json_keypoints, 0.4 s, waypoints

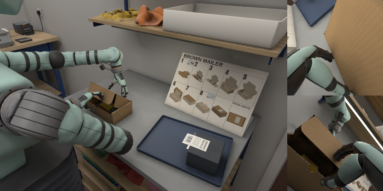R 395 6 903, 64 -3 -76, 76 -4 65, 53, tips 12 8 105, 17 75 105, 4 73 105. L 557 42 874, -22 34 -92, -13 92 37, 81, tips 13 9 104, 17 -87 105, 4 -88 105. Base. Camera -60 -647 1415, 66 53 -52, 62 -78 -1
{"right": {"points": [317.7, 10.2, 994.5, 367.0, 7.9, 879.1, 423.0, 5.0, 926.5], "thumb": [12.5, 7.8, 104.5], "index": [17.3, 74.6, 104.7], "middle": [3.9, 72.8, 104.6]}, "left": {"points": [583.6, 2.1, 984.2, 550.7, 88.6, 892.8, 563.9, -4.0, 855.7], "thumb": [12.8, 8.9, 103.6], "index": [17.3, -87.1, 104.9], "middle": [3.7, -88.0, 105.4]}, "base": [0.0, 0.0, 0.000]}

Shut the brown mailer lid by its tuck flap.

{"right": {"points": [320.6, 11.0, 973.3, 354.5, 9.0, 852.3, 417.4, 5.9, 893.2], "thumb": [12.6, 6.2, 104.5], "index": [17.6, 74.7, 105.0], "middle": [3.6, 73.5, 104.8]}, "left": {"points": [574.4, -10.0, 985.1, 533.0, 81.2, 902.0, 563.8, -2.6, 855.6], "thumb": [13.2, 9.2, 104.2], "index": [17.8, -87.3, 105.2], "middle": [3.7, -88.4, 105.3]}, "base": [0.0, -0.1, 0.000]}
